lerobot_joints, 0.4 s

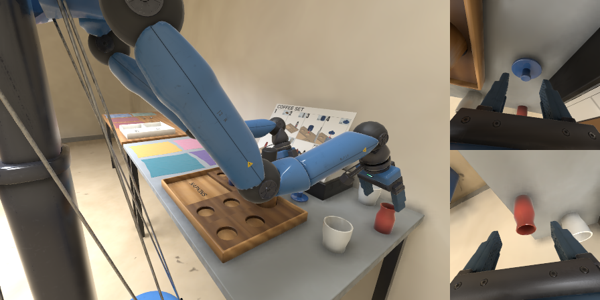R joints 14 28 83 0 -81 1, 687 -370 920, 48 -13 -87, 26 97 0, 82. L joints -20 40 55 24 -82 -62, 642 -83 874, 7 -46 -89, 99 15 -1, 52. Torso joints 672. Base. Camera -14 -579 1233, 53 80 -30, 84 -55 2
{"right_j1.pos": 14.1, "right_j2.pos": 28.3, "right_j3.pos": 82.7, "right_j4.pos": -0.5, "right_j5.pos": -81.1, "right_j6.pos": 0.9, "right_grip.pos": 87, "left_j1.pos": -19.7, "left_j2.pos": 40.0, "left_j3.pos": 55.0, "left_j4.pos": 24.3, "left_j5.pos": -82.0, "left_j6.pos": -62.1, "left_grip.pos": 56, "t1.pos": 672.3, "forward.pos": 0.0, "left.pos": 0.0, "turn_left.pos": 0.0}

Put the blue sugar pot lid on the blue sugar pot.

{"right_j1.pos": 14.1, "right_j2.pos": 28.3, "right_j3.pos": 82.8, "right_j4.pos": -0.4, "right_j5.pos": -81.1, "right_j6.pos": 0.9, "right_grip.pos": 87, "left_j1.pos": -21.0, "left_j2.pos": 43.8, "left_j3.pos": 46.3, "left_j4.pos": 25.6, "left_j5.pos": -78.1, "left_j6.pos": -66.5, "left_grip.pos": 53, "t1.pos": 672.3, "forward.pos": -0.2, "left.pos": 0.1, "turn_left.pos": 0.0}
